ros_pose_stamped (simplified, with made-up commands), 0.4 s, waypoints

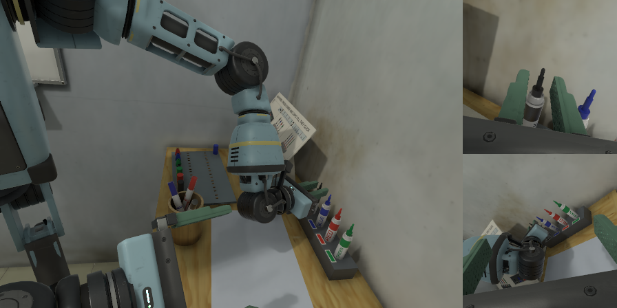R 421 332 244, 7 99 -10, 75 -12 -65, 110. L 294 726 125, 9 99 -6, 100 -9 1, 24. Base. Camera 563 194 503, -68 55 -49, 58 81 11
right_pose: {position: {x: 0.4207, y: 0.3322, z: 0.2442}, orientation: {x: -0.685, y: -0.286, z: -0.302, w: 0.598}}
right_gripper: {position: 0.1100}
left_pose: {position: {x: 0.2937, y: 0.7261, z: 0.1246}, orientation: {x: -0.537, y: -0.494, z: -0.506, w: 0.461}}
left_gripper: {position: 0.0244}
base: {forward: 0.0000, left: 0.0000, turn_left: 0.000}

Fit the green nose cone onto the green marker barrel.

left_pose: {position: {x: 0.2871, y: 0.7052, z: 0.1382}, orientation: {x: -0.534, y: -0.501, z: -0.502, w: 0.460}}
base: {forward: 0.0001, left: -0.0002, turn_left: 0.000}
